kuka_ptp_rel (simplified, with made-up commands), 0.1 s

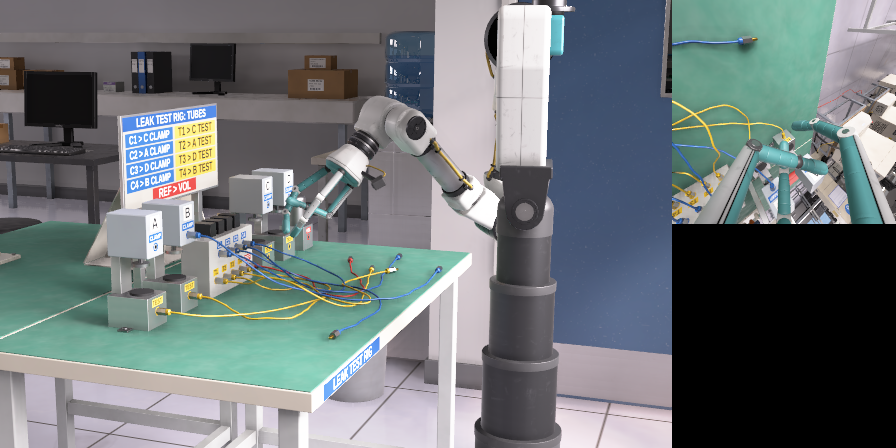R joints 1 18 -39 143 9 -90 10, 435 -5 187, 53 42 -74, 57 47 67, 49, tips 0 53 154, 17 10 199, -17 10 199. Torso joints 467. Base. Camera -21 1854 562, 19 -96 -18, -98 -20 0

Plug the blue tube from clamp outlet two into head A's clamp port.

PTP_REL {A1 -2.93, A2 -5.44, A3 3.76, A4 0.07, A5 0.17, A6 -1.85, A7 -7.97}
GRIP(49.0)
